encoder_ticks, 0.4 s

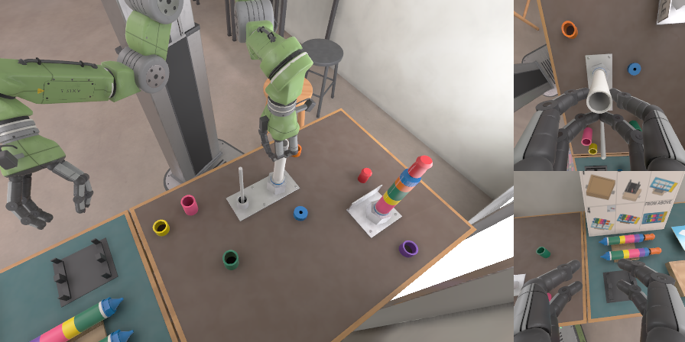R joints 89 -31 50 103 79 -121 82, 236 -554 261, 60 -30 -74, -44 -90 0, 53, tips 18 -35 146, 18 35 146, -18 35 146, -18 -35 147. L joints -41 14 41 55 57 -144 -108, 456 -132 199, 0 0 -100, 90 -44 0, 24, tips 19 20 146, 18 -21 147, -18 -7 142, -18 7 142. Torso joints 782. Camera 670 -509 747, -33 45 -83, 80 60 1
3063,1698,2621,3220,2944,666,2987,53,18,-35,146,18,35,146,-18,35,146,-18,-35,147,1580,2211,2515,2677,2692,414,818,24,19,20,146,18,-21,147,-18,-7,142,-18,7,142,782

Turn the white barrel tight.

3062,1698,2621,3220,2943,667,2987,54,18,-35,146,18,35,147,-18,35,147,-18,-35,147,1584,2198,2457,2782,2754,337,284,9,19,9,143,18,-5,141,-18,-6,142,-18,6,142,782
